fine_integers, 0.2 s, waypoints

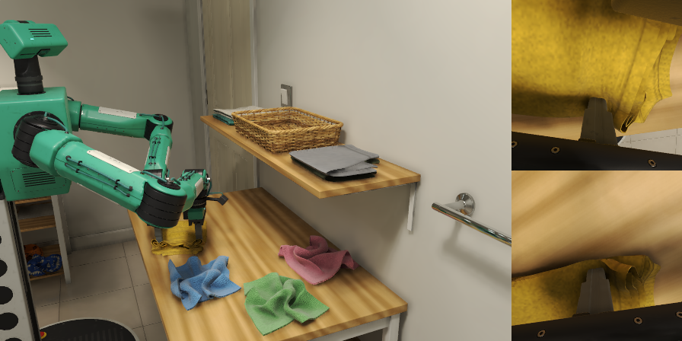R 501 -198 20, 1 0 -100, -35 -94 0, 0. L 376 -148 21, 0 -1 -100, -34 -94 1, 0. Base. Camera 193 -1525 679, 35 89 -30, 93 -37 -2
50073,-19768,2004,-30904,5578,-153,0,37591,-14824,2125,30887,-5398,-9,0,0,0,0

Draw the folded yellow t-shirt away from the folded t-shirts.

48228,-19884,1808,-30567,7187,-137,21,36342,-13612,1946,30566,-7008,-168,0,-10,3,0
